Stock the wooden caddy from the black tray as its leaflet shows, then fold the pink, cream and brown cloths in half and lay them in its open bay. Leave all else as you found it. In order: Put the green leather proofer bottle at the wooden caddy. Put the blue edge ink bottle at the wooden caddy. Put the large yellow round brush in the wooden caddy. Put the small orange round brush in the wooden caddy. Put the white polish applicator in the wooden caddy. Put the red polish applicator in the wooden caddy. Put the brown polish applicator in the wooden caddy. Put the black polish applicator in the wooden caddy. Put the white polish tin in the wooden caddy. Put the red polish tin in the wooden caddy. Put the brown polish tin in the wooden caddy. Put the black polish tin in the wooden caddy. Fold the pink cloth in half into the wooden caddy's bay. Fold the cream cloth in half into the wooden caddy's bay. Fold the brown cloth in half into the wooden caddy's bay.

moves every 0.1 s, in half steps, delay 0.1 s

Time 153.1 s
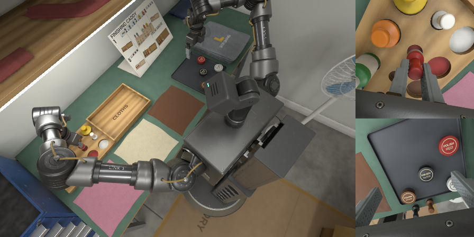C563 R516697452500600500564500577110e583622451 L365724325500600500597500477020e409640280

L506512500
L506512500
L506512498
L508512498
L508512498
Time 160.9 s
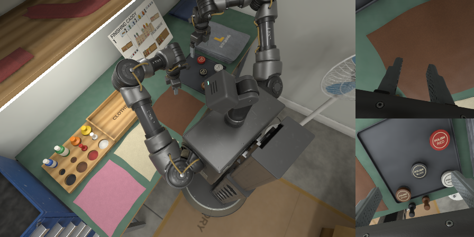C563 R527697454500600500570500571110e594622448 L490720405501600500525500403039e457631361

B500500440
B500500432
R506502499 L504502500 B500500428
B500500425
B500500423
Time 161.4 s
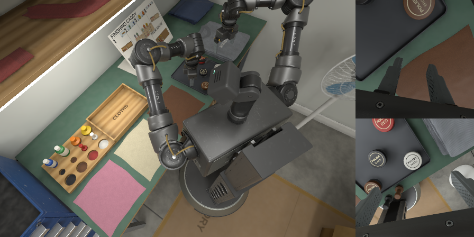C563 R565697457500600500586500551110e628622434 L516720419500600500500500400039e473631384

B500500424
B500500429
L502500499 B500500434
B500500442
B500500450
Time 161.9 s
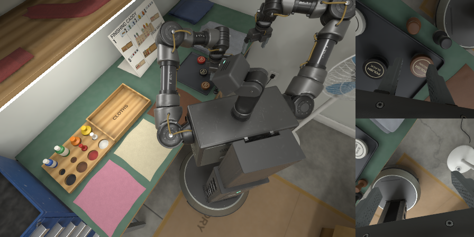C563 R602697449500600500596500527110e657622411 L545720426500600500474500404039e494631404

B500500460
R502502499 B500500472
L499502498 B500500484
R497502500 L497502500
R499500498
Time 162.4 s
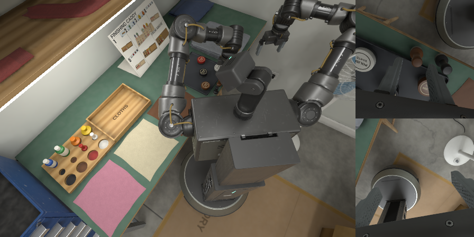C563 R615697445500600500599500517110e665622401 L556720427500600500464500407039e503631410

hold
hold
L506500498
hold
hold
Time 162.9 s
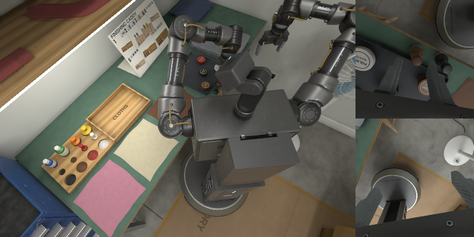C563 R615697445500600500598500517110e665622401 L556720427500600500465500406039e503631409

R500502497 L498512497
L496524495
L494534495
L494540495
L495544496
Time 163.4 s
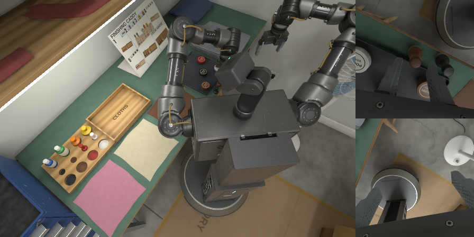C563 R614697445500600500598500518110e665622401 L554726426500600500465500406039e502635411

L499544498
L502540499
L502532499
L502518499
L502508499
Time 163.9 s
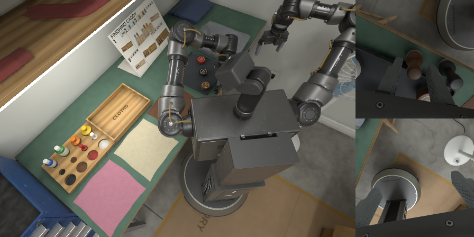C563 R614697445500600500598500517110e665622401 L553734426500600500465500406039e502641414

hold
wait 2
L503500498500500500495
hold
hold
L503502500501500502495
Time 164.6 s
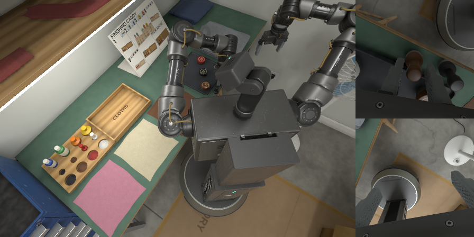C563 R614697445500600500598500517110e665622401 L553734426500600500465500406034e502641414

hold
L502502499500500500495
L502500499
L502500499500500500495
hold
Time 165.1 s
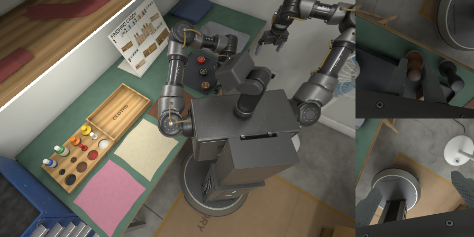C563 R614697445500600500598500517110e665622401 L553734426500600500465500406020e502641414

L503502498500500500495
hold
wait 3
L503492500
L503484500
L503472500501502502500
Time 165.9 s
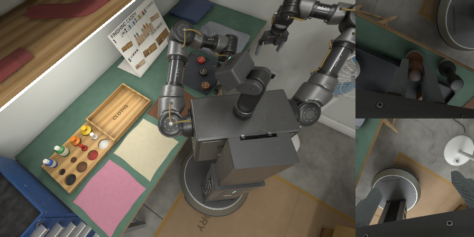C563 R614697445500600500598500517110e665622401 L553733426500600500465500406020e501640413

L498464501
L492456509500498503500
L485454516498492501500
L475458526500488500500
L467466532500486500500
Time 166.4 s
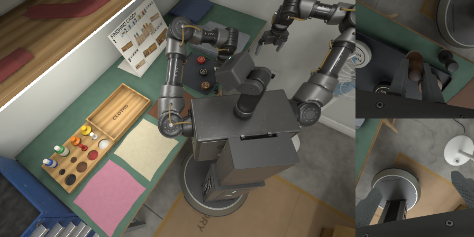C563 R614697445500600500598500517110e665622401 L550723429500600500468500405020e498633411

L468476531500486500500
L475482526500488500500
L482486519501492502500
L488488514501494502500
L495494506
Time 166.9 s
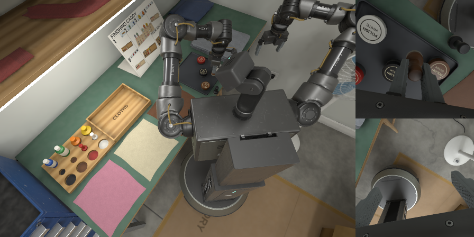C563 R614697445500600500598500517110e665622401 L543718435499600500477500403020e494631410

hold
hold
hold
hold
B500500506
B500500516
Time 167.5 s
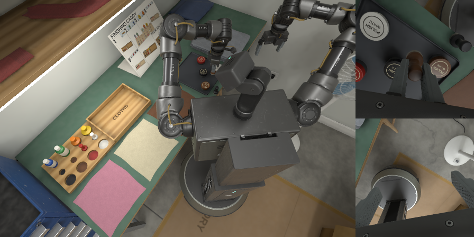C563 R614697445500600500598500518110e664622402 L543718436499600500478500403020e493631409

B500500528
R499502498e463500524 L497500500 B500500538
Re461502524 B500500547
R501502497 B500500556
B501500563
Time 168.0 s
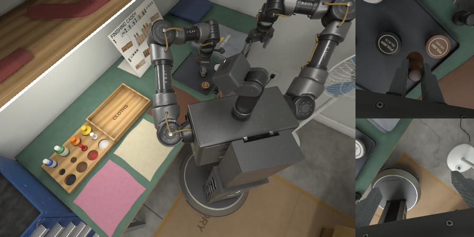C563 R588697453500600500593500535110e650623418 L520718431499600500496500400020e478630398

B501500569
L499502498 B500500572
R502502499 L501502497 B500500576
B500500578
B500500577
